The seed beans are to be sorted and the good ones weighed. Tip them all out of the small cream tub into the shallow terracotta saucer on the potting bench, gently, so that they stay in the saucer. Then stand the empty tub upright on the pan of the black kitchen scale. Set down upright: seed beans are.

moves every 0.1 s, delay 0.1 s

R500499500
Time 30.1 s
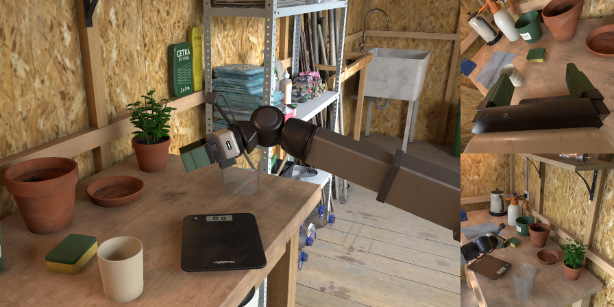C521 R478588465407531479486523596094e545579465

R499500495501500499500
R497502487503499497500
R495505472505498494500
R493508458507498491500
R493510448508498490500
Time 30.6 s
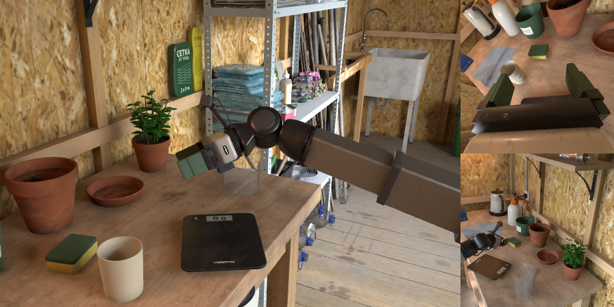C521 R477590457410537479486519597094e543578460

R492511445508498490500
R491514446508497490500
R489517448508497490500
R486522454508497490500
R482528461508497490500
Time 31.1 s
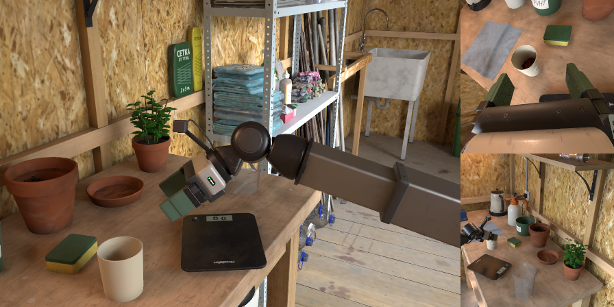C521 R472597430419556483484507599094e536576434

R482527473507498491500
R485521486505499493500
R491512496
R496505499
R500500500500499500500
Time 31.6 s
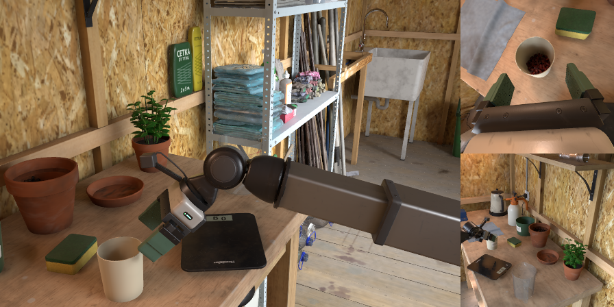C521 R465608420426566487482500598094e525581422

hold
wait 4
R500498502
hold
hold
R499500500
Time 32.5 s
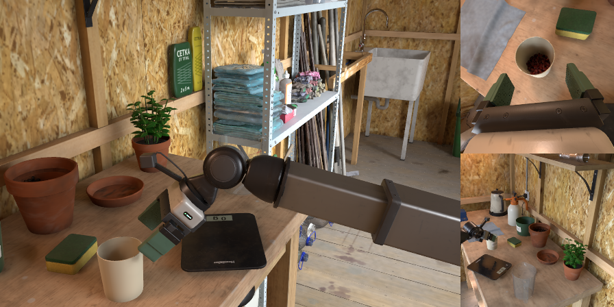C521 R465608420426566486482500598094e525581422

R494505499
R487511497
R482518496
R481522496
R483522497
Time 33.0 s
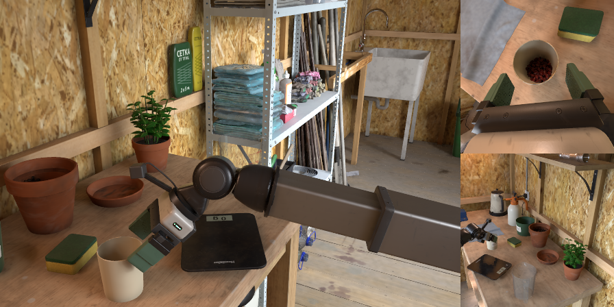C521 R459614419426566486482500598094e521585421

R485518498
R489513499
R494507500
R498503501
hold
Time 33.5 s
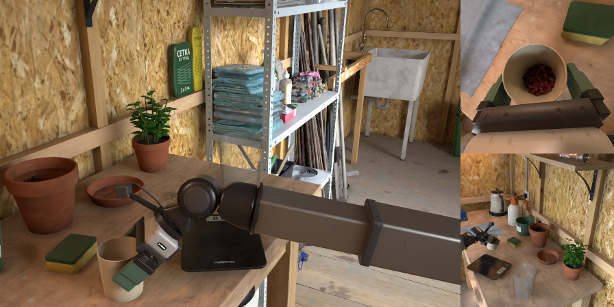C521 R454621418426566486482500598094e514593420

R500499501500501500494
hold
hold
R500499501500500500494
hold
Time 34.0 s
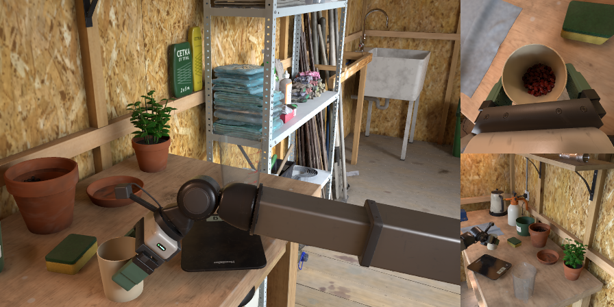C521 R454621418426566487482500598084e514593420

R500499500500500500494
hold
R500499501500500500494
hold
hold
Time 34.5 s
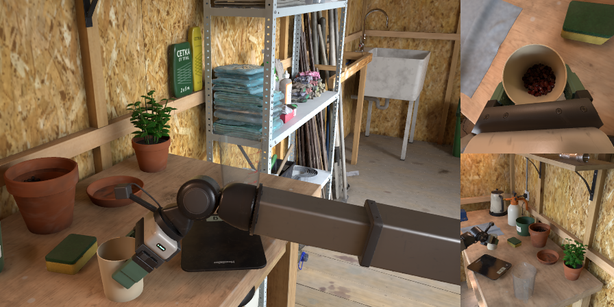C521 R453621418426566487482500598076e514593420

hold
R501499500500500500494
hold
hold
R500499501
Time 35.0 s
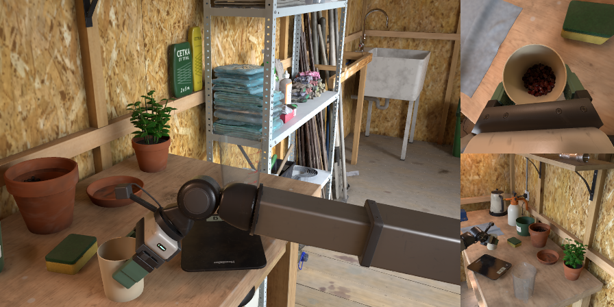C521 R454621418426566487482500598075e514593420

R500498501
R499490503
R498480506500499500500
R496469517503498499500
R493462529506496499500
R489464541510494498500
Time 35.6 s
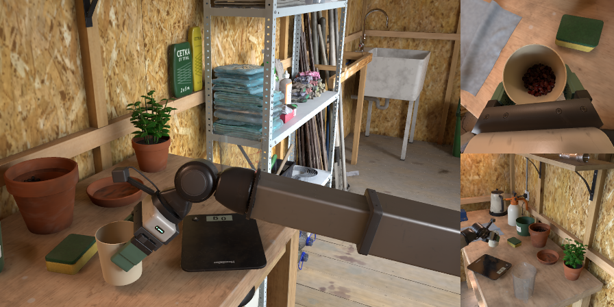C521 R452613422427567487481497598075e513587422

R487470547513492498500
R486478553515491498500
R486482554516490498500
R485487555516490498500
R485490555515491498500
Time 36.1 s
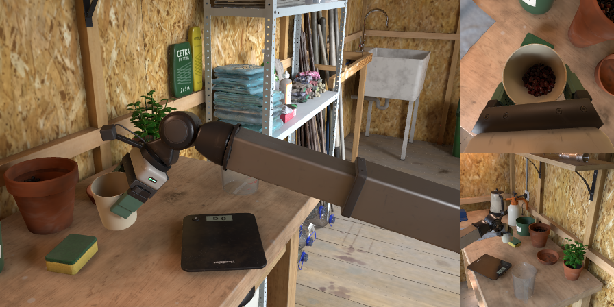C521 R445600447431572493465475590075e503572441

R485492556515491498500
R485494557514491497500
R485496556514491497500
R485498557514492498500
R485501556515492498500
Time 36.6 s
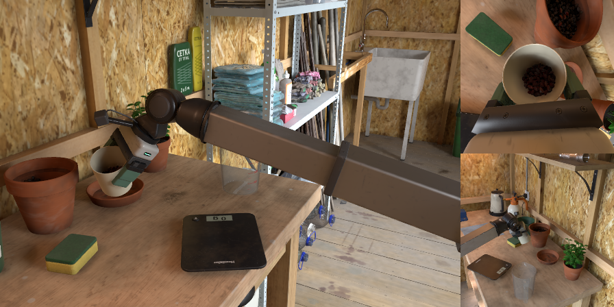C521 R437598475435576501450456574075e493567464

R485503557514492498500
R484504556514491498500
R485506556515491498500
R485509555516491497500
R486511554516491497500
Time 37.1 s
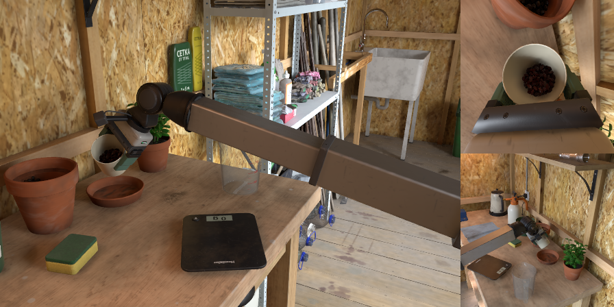C521 R429600504436577510438441552075e483568486

R486514550516490498500
R488515545515490498500
R492512533512493498500
R495507520508496499500
R498504508
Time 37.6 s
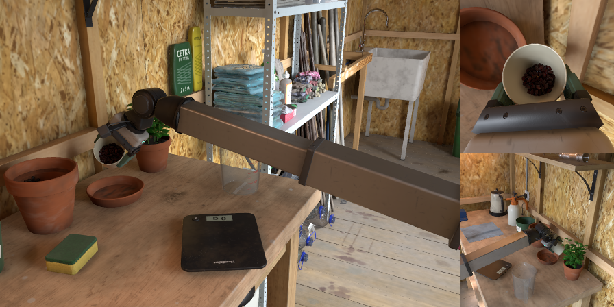C521 R423607526437575519429434526075e475575504

R499501503501499500500
hold
hold
hold
R501499500
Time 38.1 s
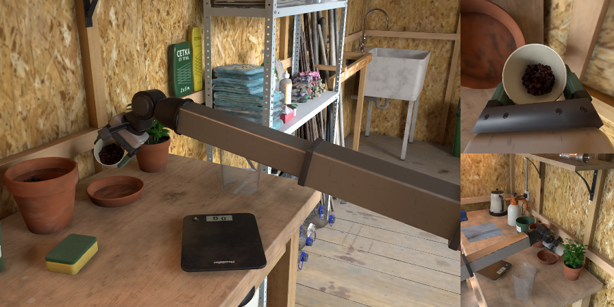C521 R423608527437575520429434524075e475576505

R501499499
R501499499
hold
hold
hold
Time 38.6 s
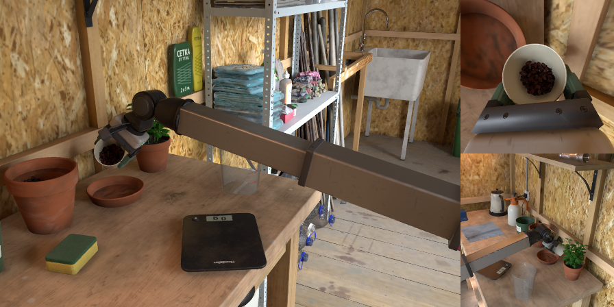C521 R423608527437575520429434524075e475576505

hold
hold
R501500500504500501500
R502502501509501502500
R504506501514501503500
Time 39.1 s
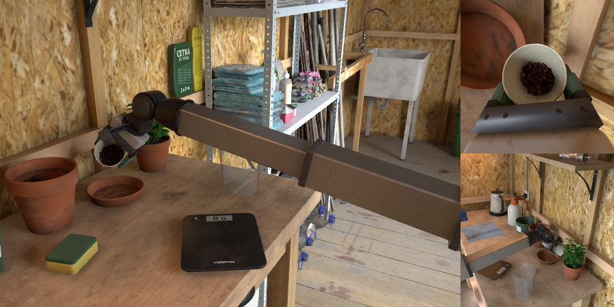C521 R423609527436574523429433522075e475576505

R504508502517500504500
R503507502519500504500
R502505502519500504500
R501504501518500504500
R501503501517500504500
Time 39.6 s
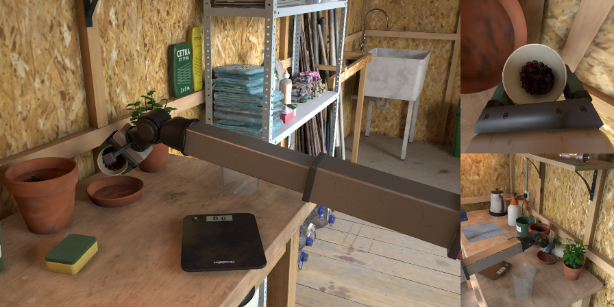C521 R425613528432559543434425500075e479586496

R501501500516500503500
R501499499514500503500
R500498498512500502500
R500498498510500502500
R500498498509500502500
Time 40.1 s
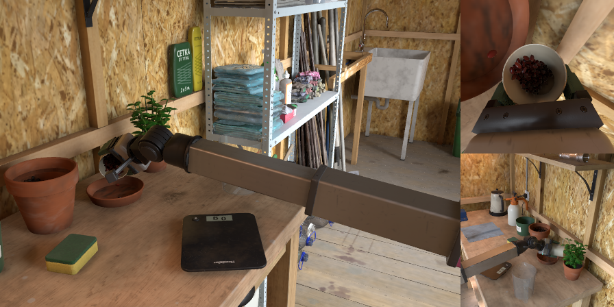C521 R425613527429543556438424481075e481594490

R501498499508500502500
R501497498508500502500
R501497498507500502500
R500497498506500501500
R500497499506500501500
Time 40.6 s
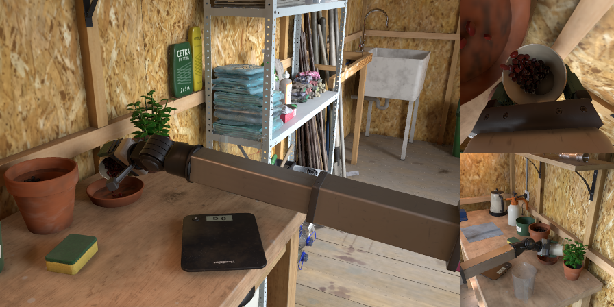C521 R425613526428533561441425470075e482599486

R501497499506500501500
R501497499505500502500
R501497499505500501500
R500497499505500501500
R501497498506500501500
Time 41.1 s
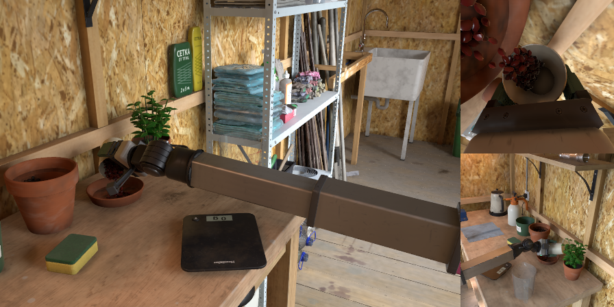C521 R425611526428525564442427463075e483601484

R501496498506500502500
R501496498505500501500
R500496499505500501500
R500496498505500501500
R500496498506500501500
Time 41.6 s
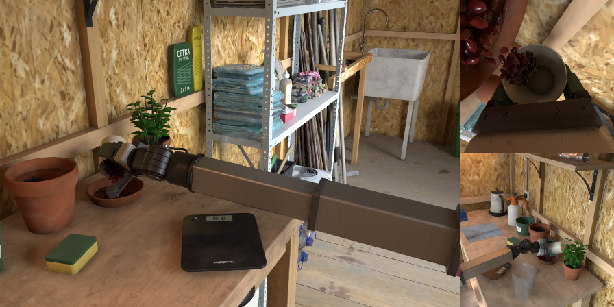C521 R425610525427517566444430456075e483603482

R501496498506500501500
R501495498506500502500
R501495498506500502500
R500495498506500501500
R500495499506500501500
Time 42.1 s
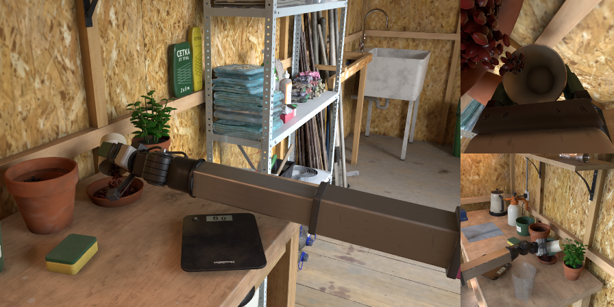C521 R426608524427509568445434449075e484605480

R500496499505500501500
R501497499
hold
R500499500
hold
